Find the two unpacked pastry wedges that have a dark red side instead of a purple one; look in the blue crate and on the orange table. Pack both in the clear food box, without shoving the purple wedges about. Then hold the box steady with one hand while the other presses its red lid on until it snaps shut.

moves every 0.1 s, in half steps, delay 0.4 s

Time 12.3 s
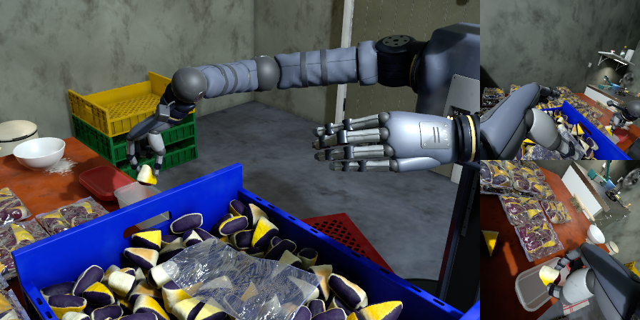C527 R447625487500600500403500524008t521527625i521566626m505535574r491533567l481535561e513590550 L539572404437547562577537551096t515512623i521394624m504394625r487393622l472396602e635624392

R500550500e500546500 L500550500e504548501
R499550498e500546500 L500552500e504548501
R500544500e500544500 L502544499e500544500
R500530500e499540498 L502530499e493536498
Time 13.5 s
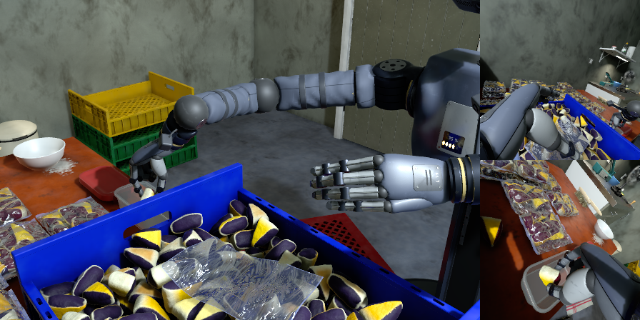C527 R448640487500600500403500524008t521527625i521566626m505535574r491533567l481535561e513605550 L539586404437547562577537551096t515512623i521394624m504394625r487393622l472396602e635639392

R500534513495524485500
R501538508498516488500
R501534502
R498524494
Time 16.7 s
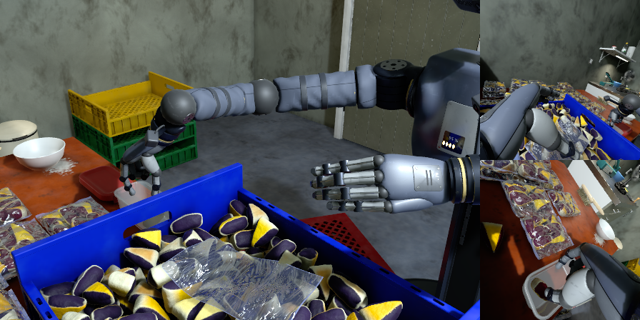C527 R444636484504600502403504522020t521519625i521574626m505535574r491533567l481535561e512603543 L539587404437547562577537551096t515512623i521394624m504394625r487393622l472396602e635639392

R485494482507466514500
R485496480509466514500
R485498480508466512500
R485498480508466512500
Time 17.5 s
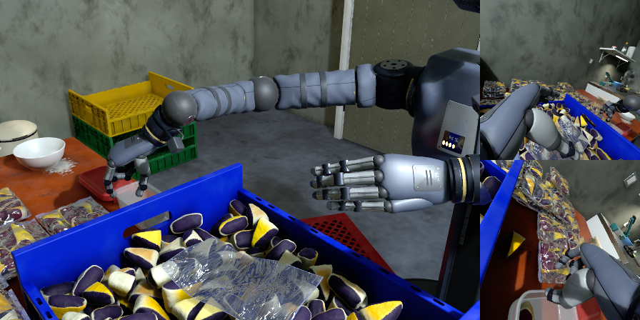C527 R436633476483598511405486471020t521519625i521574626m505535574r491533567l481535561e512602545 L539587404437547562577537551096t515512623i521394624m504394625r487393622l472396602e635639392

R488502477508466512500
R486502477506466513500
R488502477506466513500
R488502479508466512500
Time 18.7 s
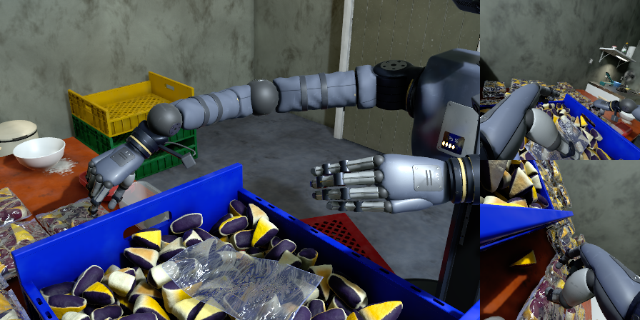C527 R426634461450586503458478412020t521519625i521574626m505535574r491533567l481535561e512603542 L539587404437547562577537551096t515512623i521394624m504394625r487393622l472396602e635639392

R500516481508466512500
R504518482508466512500
R505518484508468512500
R504514486508474510500
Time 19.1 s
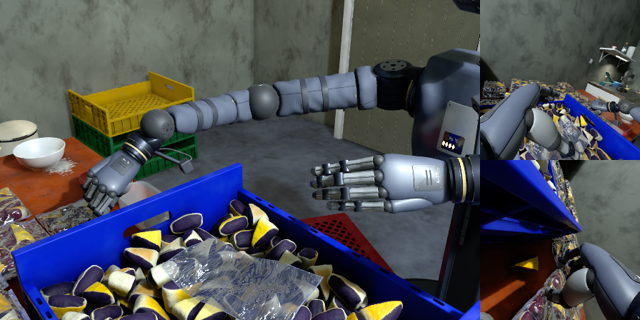C527 R425636457442581494483481403020t521519625i521574626m505535574r491533567l481535561e512605539 L539587404437547562577537551096t515512623i521394624m504394625r487393622l472396602e635639392

R502510489504482507500
R502506495501490504500
R500502500501496502500
hold
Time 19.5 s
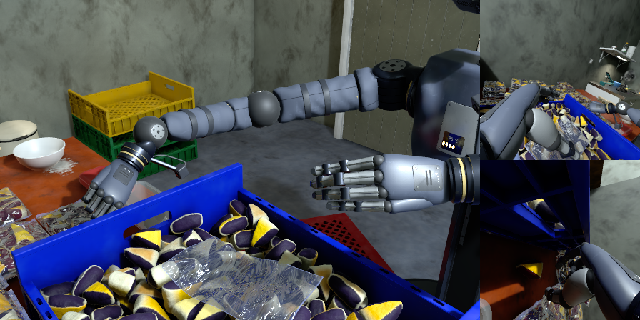C527 R426640453438577484508486401020t521519625i521574626m505535574r491533567l481535561e512608534 L539587404437547562577537551096t515512623i521394624m504394625r487393622l472396602e635639392

hold
Rt500505500i500509500
Ri500511500
Ri500510500
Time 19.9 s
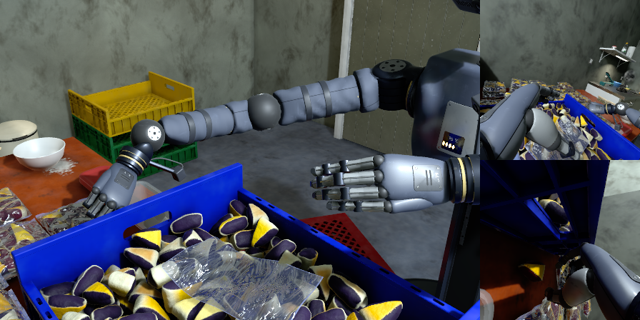C527 R426641452438576481515488402020t521519625i521574626m505535574r491533567l481535561e513609531 L539587404437547562577537551096t515512623i521394624m504394625r487393622l472396602e635639392

hold
hold
hold
hold
hold
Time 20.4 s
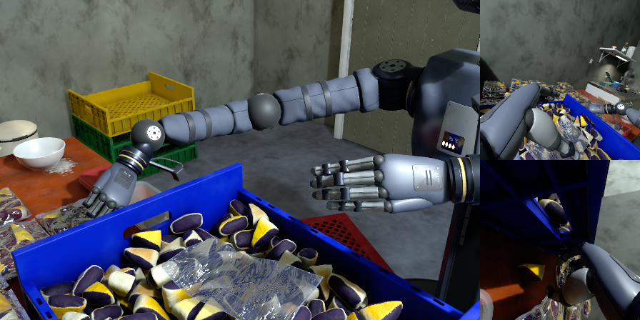C527 R426641452438576481514488402021t521524625i521583626m505535574r491533567l481535561e513609531 L539587404437547562577537551096t515512623i521394624m504394625r487393622l472396602e635639392

hold
R501518496
R502536493
R501550491
R499550492
R499542492
R501532496
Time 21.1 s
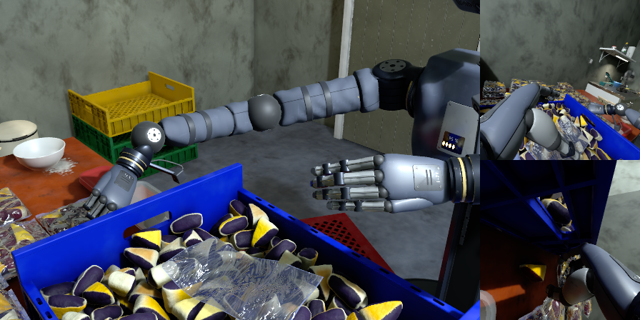C527 R426643451438576481514488402021t521524625i521585626m505535574r491533567l481535561e513609531 L539586404437547562577537551096t515512623i521394624m504394625r487393622l472396602e635639392

R501516497
hold
R500500500
hold
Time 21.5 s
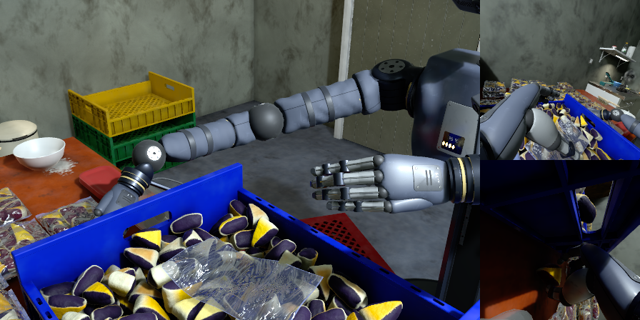C527 R426653449438576481514488402021t521524625i521585626m505535574r491533567l481535561e514614527 L539587404437547562577537551096t515512623i521394624m504394625r487393622l472396602e635639392

Rt500504500i500493500
Rt500512500i500490500
hold
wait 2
Ri500498499
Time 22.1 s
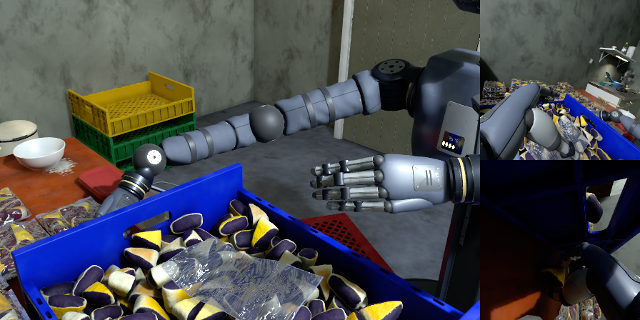C527 R426654449438576481514488402020t521525625i521584626m505535574r491533567l481535561e515615526 L539587404437547562577537551096t515512623i521394624m504394625r487393622l472396602e635639392

hold
hold
Ri500498500
hold
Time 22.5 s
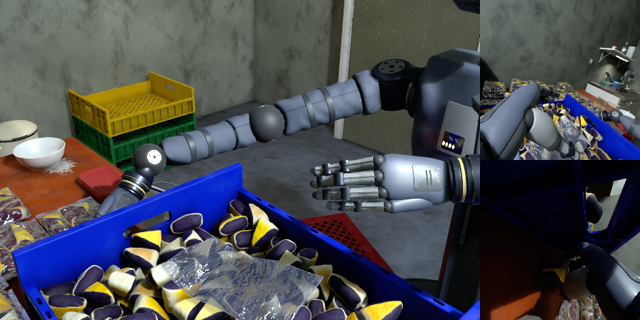C527 R426654449438576481514488402008t521533625i521577626m505535574r491533567l481535561e515615526 L539587404437547562577537551096t515512623i521394624m504394625r487393622l472396602e635639392

hold
R500484506
R498468513500502500500
R493450523499506498500e492470532
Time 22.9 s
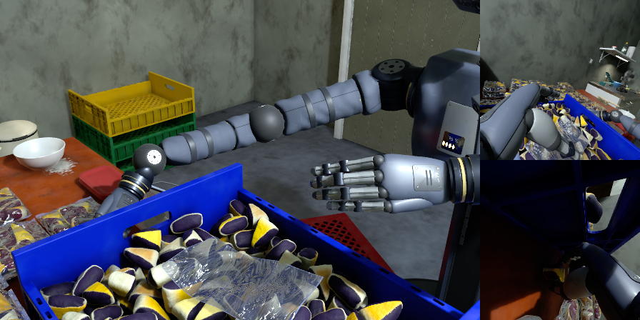C527 R426654449438576481514488402008t521534625i521577625m505535574r491533567l481535561e515615526 L539587404437547562577537551096t515512623i521394624m504394625r487393622l472396602e635639392

R491442530497512497500e490468539
R490448533494522496500
R492464532494530494500
R491474529491534492500
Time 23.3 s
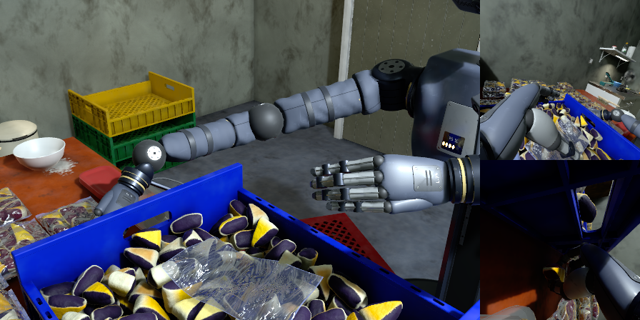C527 R426651450438576482514488402007t521534625i521577626m505535574r491533567l481535561e514614528 L539587404437547562577537551096t515512623i521394624m504394625r487393622l472396602e635639392

R490480527491536492500
R492484526491536492500
R494484525491536492500
R496486527491536492500
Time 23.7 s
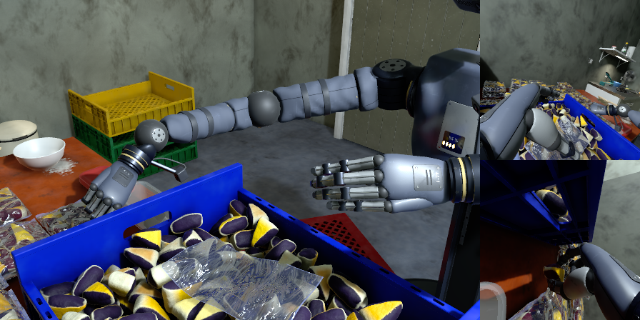C527 R424641457438577489499484401007t521534625i521577626m505535574r491533567l481535561e512608537 L539586404437547562577537551096t515512623i521394624m504394625r487393622l472396602e635639392

R498488526491536492500
R503490527491536492500
R505488526491536492500
R507490527491536492500
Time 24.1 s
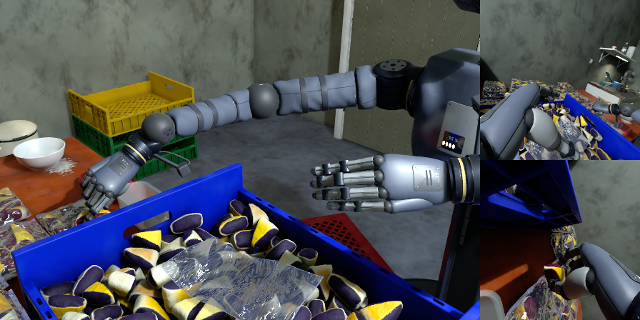C527 R422638463441580499472479406007t521534625i521577626m505535574r491533567l481535561e512605542 L539587404437547562577537551096t515512623i521394624m504394625r487393622l472396602e635639392

R509492526491536492500
R509494526492536494500
R512494528492536494500e501494508
R513494527491534492500
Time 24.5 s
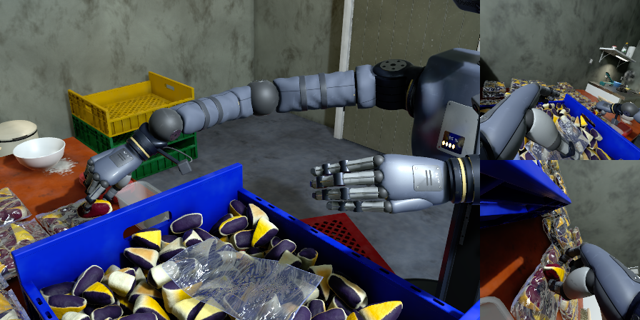C527 R422635470446584509448475418007t521534625i521577626m505535574r491533567l481535561e512604546 L539587404437547562577537551096t515512623i521394624m504394625r487393622l472396602e635639392

R515494526491534492500
R515496526491536492500
R515498526491536492500
R515496526491536492500
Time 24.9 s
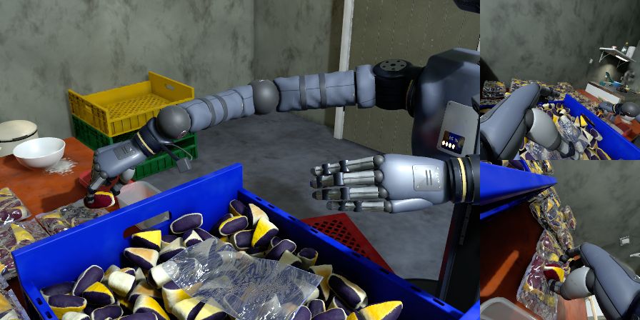C527 R425634476454587517428474436007t521534625i521577626m505535574r491533567l481535561e513604547 L539587404437547562577537551096t515512623i521394624m504394625r487393622l472396602e635639392

R518496528493534492500
R518498528493534492500
R515498526493536492500
R517500526491536492500
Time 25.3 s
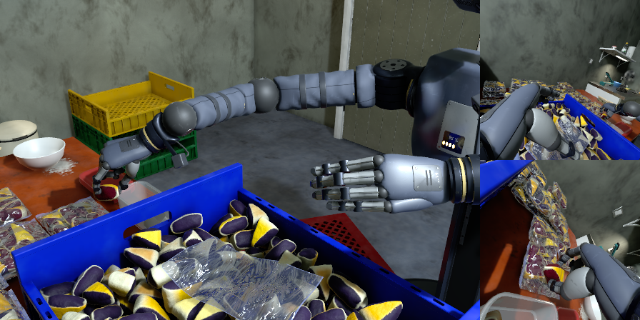C527 R428633482463591521412474459007t521534625i521577626m505535574r491533567l481535561e513604548 L539587404437547562577537551096t515512623i521394624m504394625r487393622l472396602e635639392

R517502526492534494500
R517506526494534494500e498494494
R519506523493534492500
R518508521493534492500
